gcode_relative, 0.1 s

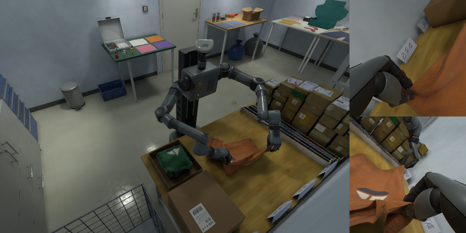R 668 -255 135, 33 31 -89, 33 84 42, 0, tips 15 40 124, 24 52 126, 6 53 125, -13 48 121. L 758 43 144, 9 -4 -99, -83 55 -10, 0, tips 15 -38 124, 24 -52 125, 6 -52 125, -13 -47 121. Base. Camera 1048 -860 1103, -63 38 -68, 52 85 0

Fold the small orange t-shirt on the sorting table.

T1 G91 G1 X5.4 Y0.6 Z13.0 A-0.7 B-1.0 C0.2 S0.0
T2 G91 G1 X0.1 Y3.1 Z14.4 A-0.5 B-0.5 C1.6 S0.0
